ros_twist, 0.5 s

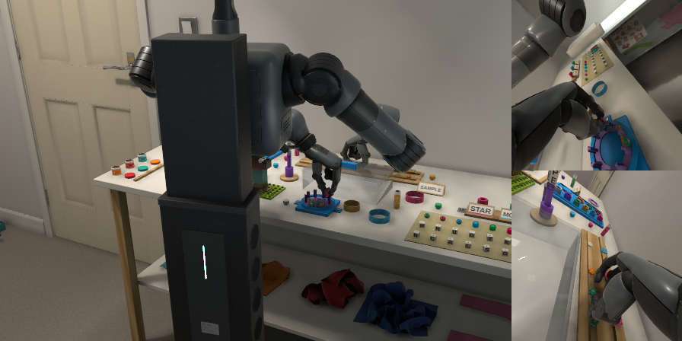R 568 -248 25, 1 1 -100, 61 79 1, 10, tips 17 27 108, 26 65 109, 6 44 75, -13 40 66. L 262 -210 67, 0 -7 -100, 3 100 -7, 0, tips 17 -36 124, 24 -56 125, 6 -45 64, -14 -43 56. Base. Camera -1179 -463 725, 88 29 -38, 30 -95 -3

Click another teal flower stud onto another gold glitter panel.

right_twist: {linear: {x: 0.001, y: -0.001, z: -0.017}, angular: {x: 0.00, y: 0.00, z: -0.01}}
right_gripper: {position: 0.010}
right_thumb: {thumb_x: 0.000, thumb_y: 0.000, thumb_z: 0.000}
right_index: {index_x: 0.000, index_y: 0.000, index_z: 0.000}
right_middle: {middle_x: 0.000, middle_y: 0.000, middle_z: 0.000}
right_ring: {ring_x: 0.000, ring_y: 0.000, ring_z: 0.000}
left_twist: {linear: {x: 0.000, y: -0.001, z: -0.013}, angular: {x: 0.01, y: -0.01, z: 0.00}}
left_gripper: {position: 0.000}
left_thumb: {thumb_x: 0.000, thumb_y: 0.000, thumb_z: 0.000}
left_index: {index_x: 0.000, index_y: 0.000, index_z: 0.000}
left_middle: {middle_x: 0.000, middle_y: 0.000, middle_z: 0.000}
left_ring: {ring_x: 0.000, ring_y: 0.000, ring_z: 0.000}
cmd_vel: {linear: {x: 0.000, y: 0.000}, angular: {z: 0.000}}
